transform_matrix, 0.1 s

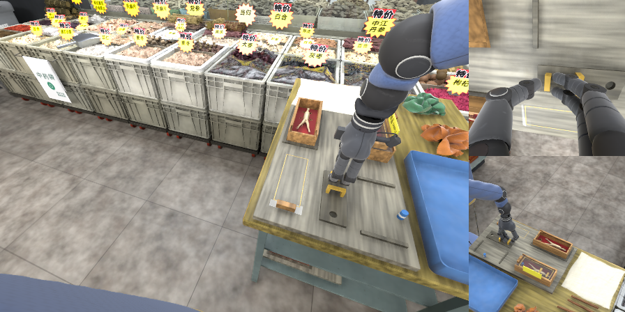R 638 19 63, 12 3 -99, -97 -21 -12, 19, tips 0 -22 177, 15 20 178, -15 20 178. Base. Camera 125 42 520, 60 40 -69, 55 -84 0
matrix: 0.210 -0.971 0.116 0.638 -0.978 -0.208 0.026 0.019 -0.001 -0.119 -0.993 0.063; gripper: 0.019; thumb: 0.000 -0.022 0.177; index: 0.015 0.020 0.178; middle: -0.015 0.020 0.178
base: 0.000 0.000 0.000

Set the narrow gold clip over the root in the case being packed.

matrix: 0.209 -0.971 0.118 0.638 -0.978 -0.208 0.026 0.020 -0.001 -0.121 -0.993 0.061; gripper: 0.020
